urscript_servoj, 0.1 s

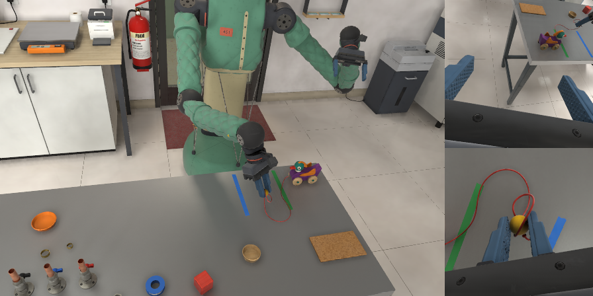R joints 62 -2 -29 57 34 -87 164, 1062 68 77, 32 32 -89, 71 -71 0, 23. L joints 3 50 30 143 -123 83 23, 576 462 274, 87 -14 -47, -13 -99 5, 110. Torso joints 579. Camera 1816 -163 899, -76 7 -64, 3 100 7
servoj([1.0794, -0.0347, -0.5058, 0.9959, 0.6002, -1.5207, 2.8638]) # right
rq_move(202) # right
servoj([0.0442, 0.8685, 0.5243, 2.4994, -2.1410, 1.4456, 0.3990]) # left
rq_move(0) # left
set_torso([0.579])

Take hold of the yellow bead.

servoj([1.0463, 0.0375, -0.4970, 1.0917, 0.5983, -1.5568, 2.9349]) # right
rq_move(255) # right
servoj([0.0445, 0.8689, 0.5229, 2.4994, -2.1420, 1.4456, 0.3996]) # left
